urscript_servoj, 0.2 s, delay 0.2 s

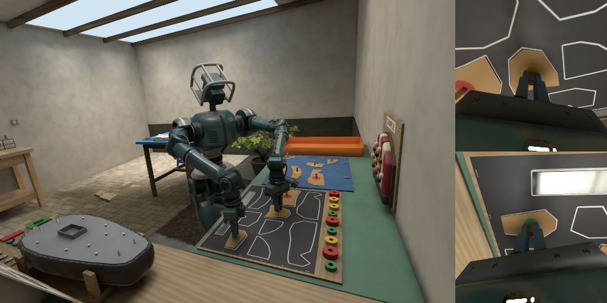R joints 93 22 -124 53 -67 66 -23, 604 -233 33, 0 0 -100, -74 68 0, 10. L joints 90 1 -117 53 107 -69 55, 560 18 33, 0 0 -100, 11 -99 0, 11. Torso joints 398. Base. Camera 1293 -589 559, -86 45 -25, 48 87 -10
servoj([1.6169, 0.3906, -2.1597, 0.9176, -1.1637, 1.1531, -0.4026]) # right
rq_move(231) # right
servoj([1.5724, 0.0190, -2.0416, 0.9289, 1.8661, -1.2000, 0.9681]) # left
rq_move(229) # left
set_torso([0.398])
set_base([0.000, 0.000, 0.0000])

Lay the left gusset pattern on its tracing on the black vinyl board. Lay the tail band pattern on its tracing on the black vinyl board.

servoj([1.6194, 0.3918, -2.1599, 0.9208, -1.1642, 1.1535, -0.4008]) # right
rq_move(187) # right
servoj([1.5735, 0.0201, -2.0412, 0.9311, 1.8653, -1.2002, 0.9693]) # left
rq_move(182) # left
